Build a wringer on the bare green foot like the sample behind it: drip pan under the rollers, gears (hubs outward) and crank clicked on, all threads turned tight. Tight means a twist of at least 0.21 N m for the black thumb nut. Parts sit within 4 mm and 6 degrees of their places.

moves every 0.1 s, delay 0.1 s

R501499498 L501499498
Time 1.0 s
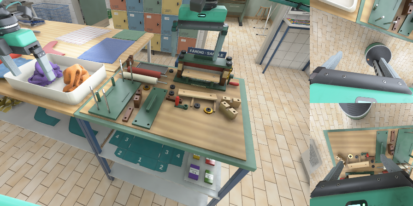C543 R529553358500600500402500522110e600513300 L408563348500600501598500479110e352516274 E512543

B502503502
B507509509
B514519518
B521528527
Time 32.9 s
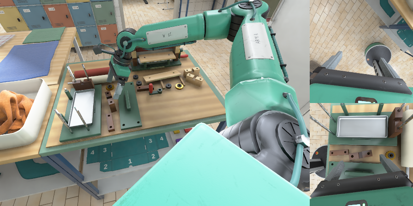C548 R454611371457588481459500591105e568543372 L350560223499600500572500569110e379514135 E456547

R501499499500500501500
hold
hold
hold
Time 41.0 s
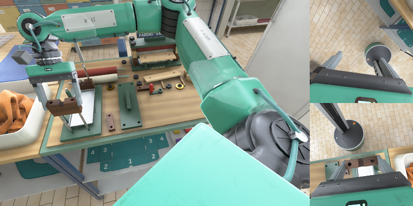C547 R429590329509588454402499479085e515538371 L350560223500600500572500569110e380514135 E456547

R500499499
R501499501
hold
hold
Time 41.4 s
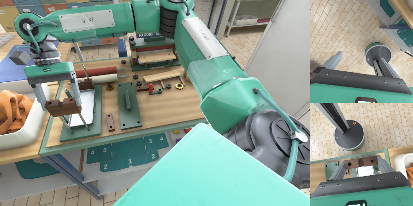C547 R428589329510588454402500479085e514538371 L350560223499600500572500569110e380514135 E456547

hold
hold
hold
R502499501
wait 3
R502515500
R502531500
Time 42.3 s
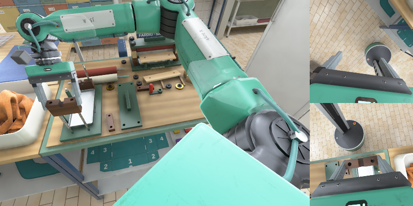C547 R428589330510588454402500479085e515538371 L350560223499600500572500569110e380514135 E456547

R501542501e496519502
R501544501e494518501
R501546500
R501543500
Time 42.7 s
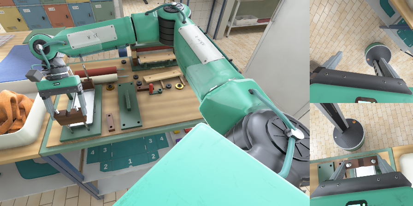C547 R428605330510588454402500479085e513545372 L350560223499600500572500569110e380514135 E456547

R501531500
R502519500
R502508500
R502502500500500500510
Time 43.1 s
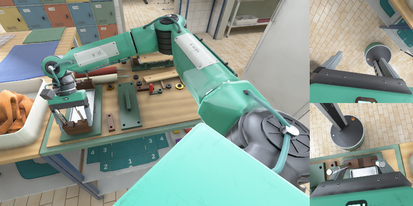C547 R428619329510588454402500479085e512552372 L350561223500600500572500569110e380514135 E456547

R501500500
hold
hold
R501496501
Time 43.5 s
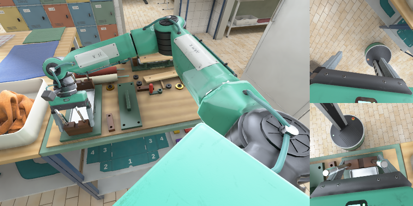C547 R428620330510588454402500479095e512553372 L350561223500600500572500569110e380514135 E456547

R499482509
R498466519500502501500
R497456533501510501500e510477501
R497455544502518500500
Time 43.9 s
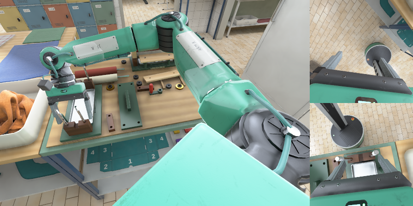C547 R427611335508588454402499481095e513550372 L350561223500600500572500569110e380514135 E456547

R498460554502528500500
R500467559503535500460
R501471563503539500460
R501473563503539499461
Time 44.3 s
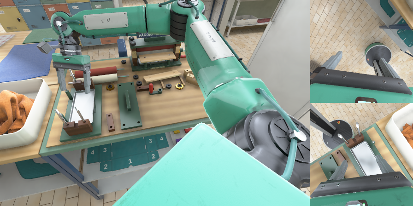C547 R426595358490590458403500523074e523541374 L350560223499600500572500569110e380514135 E456547

R501476565503540498500e516484499
R501483565503540498500e511485498
R502506560503537498500
R502532553503533498500
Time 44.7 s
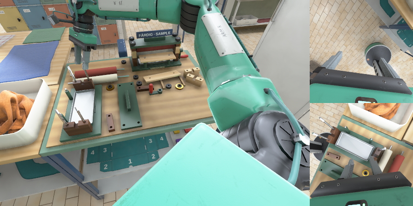C547 R427587385472592472431500572045e531535374 L350560223499600500572500569110e380514135 E456547

R502548548502529498500
R502553544501527498500
R502549537501523498500
R502541529501519499500
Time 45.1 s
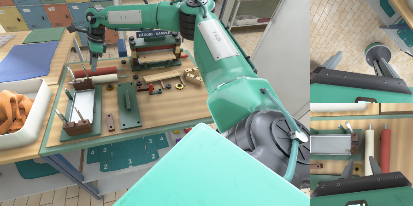C548 R427606404467593487466501594045e531541375 L350560223499600500572500569110e380514135 E456547

R501523515501510500500
R501509505501504500500
R501500499
hold
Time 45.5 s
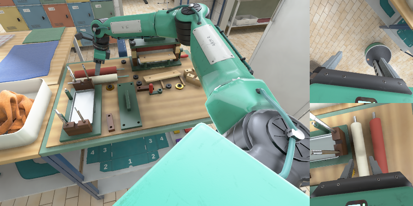C548 R428615410466594493479500598045e529545375 L350560223499600500572500569110e380514134 E456547

R501501499
R497511499e490502499
R493521498e485508499
R491526496
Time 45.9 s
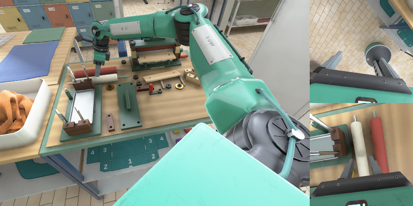C547 R427618410466594493479500598045e528546375 L350560223499600500572500569110e379514135 E456547

R492525496
R493522497
R495517498
R497510499
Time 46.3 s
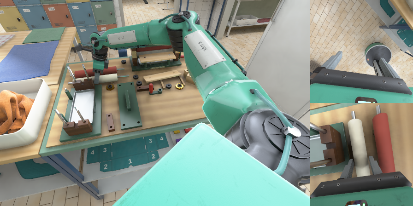C548 R423628409466594493479500598045e524550375 L350560223499600500572500569110e380514135 E456547

R500503499
hold
R501498500500501500460
R501499500500501500460
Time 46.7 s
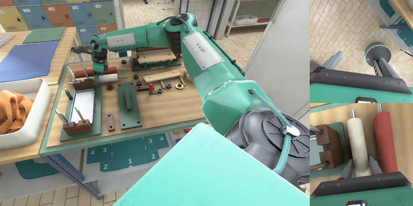C548 R422629409466594493479500598045e522552375 L350560223499600500572500569110e380514135 E456547

R501499499500500500460
R501499500500500500490
R501499500500500500490
R501499499500500500490
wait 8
R501479498
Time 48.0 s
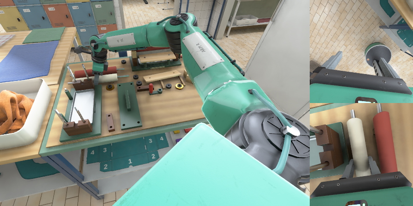C548 R422629409466594493479500598039e522552375 L350560223499600500572500569110e380514135 E456547

R501459498
R500438500
R502430499
R501425497501501500500e501466495
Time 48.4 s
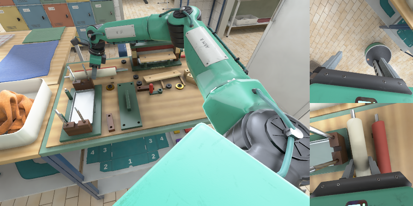C548 R422617408467594493480500598039e524546374 L350560223500600500572500569110e380514134 E456547

R501430493500505500500e501467494
R499441480500518500500e507463492
R499456466500532500500e511460490
R499472456500541500500e508458487
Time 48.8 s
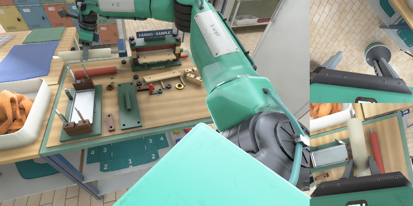C548 R422589405466594497491500600039e527531372 L350560223500600500572500569110e380514134 E456547

R500484454500542501500e499461485
R500494454499543501500
R500498454499544500500
R501500454499543500500e476478484
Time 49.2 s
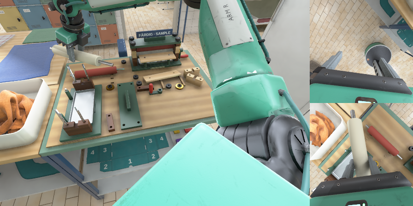C547 R421582387470594517549500587039e528514366 L350560223499600500572500569110e380514135 E456547

R502502453500543500500e471482483
R502513455500542501500e465485482
R502526459500538501500e461492483
R502539473499524500500e470515499
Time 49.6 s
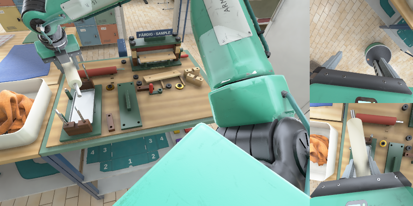C547 R421585369485594532590500543039e517505358 L350560223499600500572500569110e380514135 E456547

R502546489499511500500e480529510
R503546499e486528511
R503541500e489527510
R502521499e494519507
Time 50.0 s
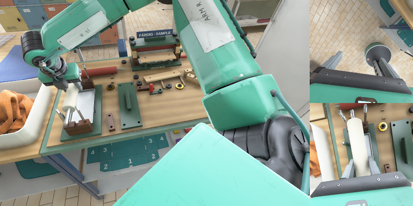C547 R421601362493594534598500521039e508512360 L350561223500600500572500569110e380514135 E456547

R501505498
hold
R502498499
hold
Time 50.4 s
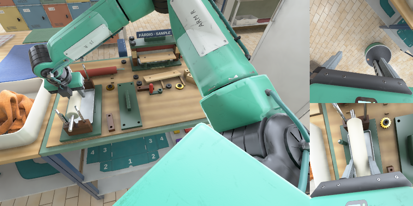C547 R421609361493594534598500521039e507517361 L350560223500600500572500569110e380514135 E456547

hold
R502498501
R502498501
hold
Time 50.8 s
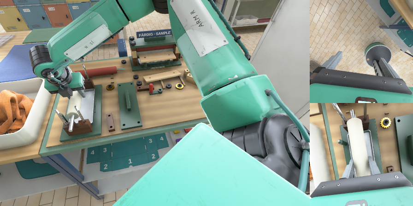C548 R421610362493594533598500521039e507517361 L350560223500600500572500569110e380514135 E456547

R502497500
hold
hold
R502500501503501501500
R502501503506501502500e496505501
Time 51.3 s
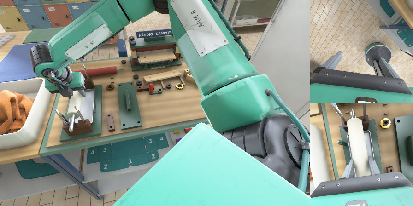C547 R421610362493594534598500521039e507517361 L350560223500600500572500569110e380514135 E456547

R501501502
R501499500502500501500
hold
hold
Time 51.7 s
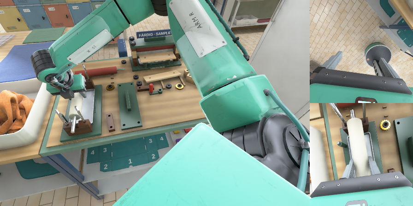C548 R421611363492592539598500520039e507518362 L350561223500600500572500569110e380514135 E456547

hold
hold
hold
R502497499
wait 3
R501498500501500500500
R501500500
R502502499501500499500
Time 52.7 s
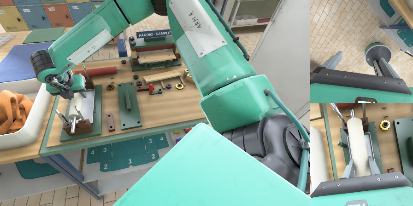C547 R421611363492591540598500520039e506518362 L350561223499600500572500569110e380514135 E456547

R502503499
R502503500501499500500
R501503500
R502504500
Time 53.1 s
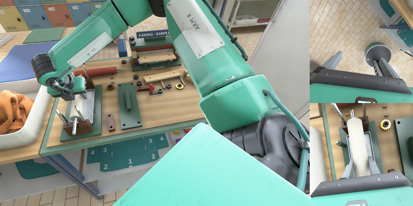C547 R421613363492591540598499521039e505519361 L350561223500600500572500569110e380514135 E456547

R502504499
R502503499
R501503499
R501503500
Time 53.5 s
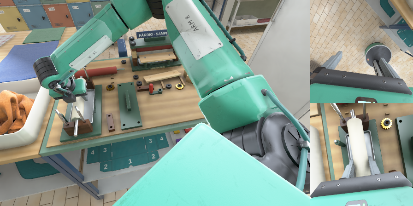C547 R421616363492591540598499521039e505520362 L350561223500600500572500569110e380514135 E456547

R502503500
R502503500
R502504500e497509502
R501504500e498513504
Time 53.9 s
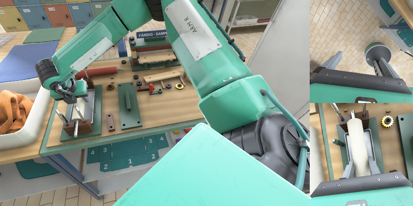C547 R421618363492592539598499521039e504522362 L350561223499600500572500569110e380514135 E456547

R501505501e499514505
R501504501e498510503
R502498500501500500500e497498498
Re497496497
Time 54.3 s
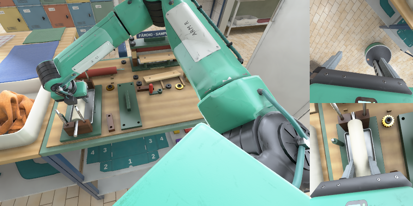C547 R421619363492592540598499521039e505526365 L350561223499600500572500569110e379514135 E456547

hold
hold
hold
hold
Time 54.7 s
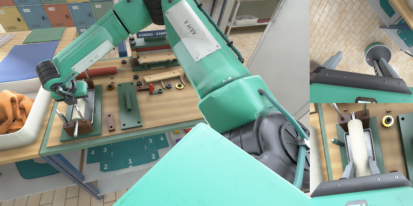C547 R421619363493591540598499521039e505525364 L350560223500600500572500569110e380514135 E456547

R501497500
R500496500
hold
R500499499500500500500
R501502499
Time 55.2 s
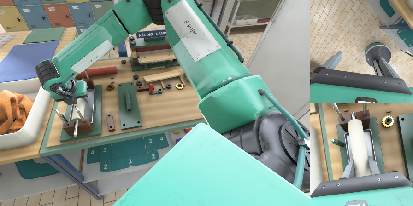C547 R421618363493591540598499521039e505525363 L350561223500600500572500569110e380514135 E456547

R501503499
R502505499
R501498500
hold
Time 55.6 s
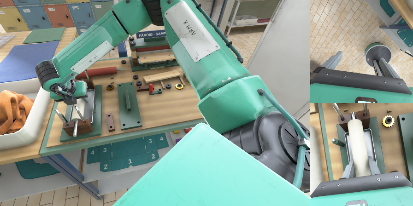C547 R421619363493591540598499521039e504525364 L350561223499600500572500569110e380514135 E456547

hold
R502498499
hold
hold
R500499501
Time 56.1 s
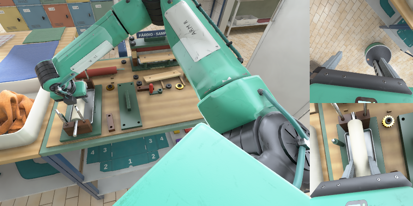C547 R421619363493591540598498521039e504525364 L350560223499600500572500569110e380514135 E456547

R499500502
R500500502
R502500502
R504500501
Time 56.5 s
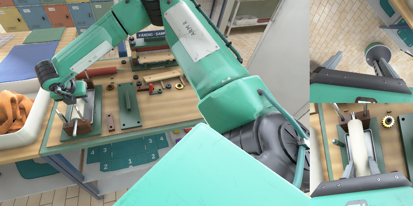C547 R420619364493591540598498521039e504525364 L350560223499600500572500569110e380514135 E456547

R505500499
R504500497
R503500496
R501500496
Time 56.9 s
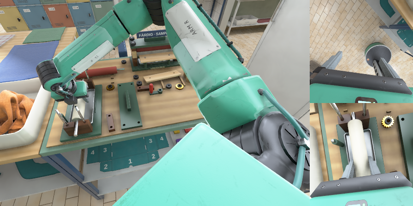C547 R421619363493591540598499521039e505525364 L350560223499600500572500569110e380514135 E456547

R499500497
R497500499
R497500502
R498500504500500500500
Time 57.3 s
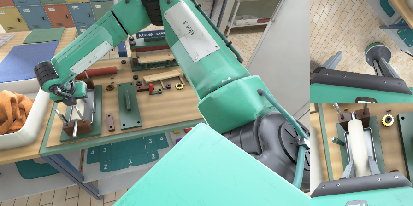C547 R421619362493591540598498521039e503525364 L350560223499600500572500569110e380514135 E456547

R499500504
R500500502
R502500501
hold
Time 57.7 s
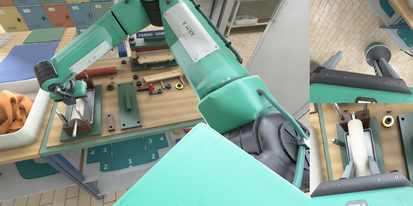C547 R420619363494591540598498521039e503525364 L350561223499600500572500569110e379514135 E456547

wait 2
R502499500
R502497499
R503497499500500499500
R502499499
